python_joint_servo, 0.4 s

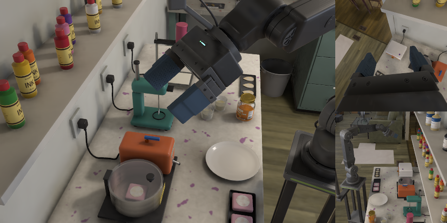R joints -60 -7 105 -16 28 -160, 292 364 510, 52 64 -57, 77 -64 -2, 83. Camera 111 737 805, 34 -70 -62, -90 -44 0
arm.servo_j([-1.045, -0.120, 1.824, -0.272, 0.491, -2.784])
arm.gripper.move(0.083)

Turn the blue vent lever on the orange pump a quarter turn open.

arm.servo_j([-0.964, -0.060, 1.848, -0.262, 0.469, -2.445])
arm.gripper.move(0.072)
